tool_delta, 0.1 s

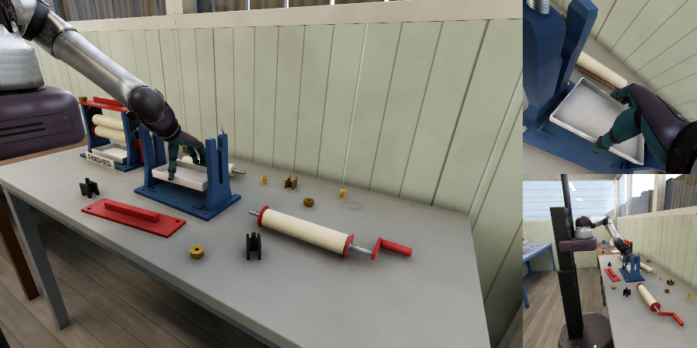R -215 318 753, 0 100 0, 51 0 86, 96, tips 15 -10 124, 21 103 125, 4 101 125, -13 101 122, -28 97 106. Base. Camera 397, 1 40 92, 100 -2 0

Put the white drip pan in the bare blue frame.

R501487517500500500486t499529504i500488503m501491501r500496500 B500500500
